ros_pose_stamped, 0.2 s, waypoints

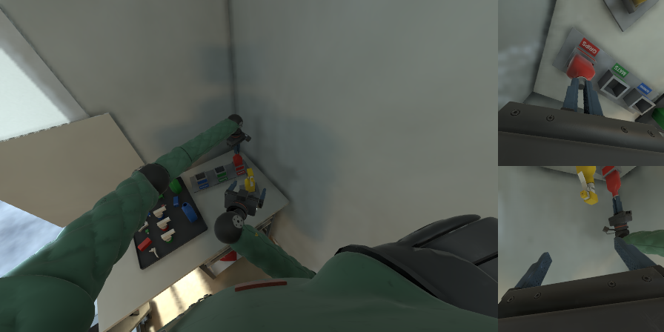R 491 -132 348, 77 -52 -36, 56 83 0, 110. L 888 -171 177, -1 0 -100, -50 87 0, 11. Base. Camera 138 -25 901, 63 -19 -75, -29 -96 0
right_pose: {position: {x: 0.4911, y: -0.1324, z: 0.3480}, orientation: {x: 0.242, y: 0.787, z: -0.165, w: 0.543}}
right_gripper: {position: 0.1100}
left_pose: {position: {x: 0.8883, y: -0.1711, z: 0.1767}, orientation: {x: 0.259, y: -0.966, z: -0.001, w: 0.004}}
left_gripper: {position: 0.0107}
base: {forward: 0.0000, left: 0.0000, turn_left: 0.000}

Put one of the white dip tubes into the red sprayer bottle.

left_pose: {position: {x: 0.8880, y: -0.1707, z: 0.1767}, orientation: {x: 0.259, y: -0.966, z: -0.001, w: 0.003}}
left_gripper: {position: 0.0277}
base: {forward: 0.0001, left: 0.0000, turn_left: 0.000}
